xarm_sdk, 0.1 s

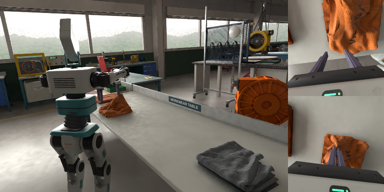R 609 -124 943, 7 -8 -99, -70 -71 0, 3. L 501 40 917, 0 0 -100, -70 -71 0, 70. Base. Camera -1158 -834 1417, 94 23 -25, 23 -97 -5
right.set_servo_cartesian([609.1, -124.3, 942.8, 179.9, -6.1, -44.4])
right.set_gripper_position(23)
left.set_servo_cartesian([501.1, 40.1, 917.3, -179.9, 0.1, -44.4])
left.set_gripper_position(467)
base.move(0.0, 0.0, 0.0)

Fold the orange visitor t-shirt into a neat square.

right.set_servo_cartesian([604.4, -129.0, 946.4, 179.9, -6.1, -44.4])
right.set_gripper_position(0)
left.set_servo_cartesian([499.0, 37.2, 920.5, -179.9, 0.1, -44.4])
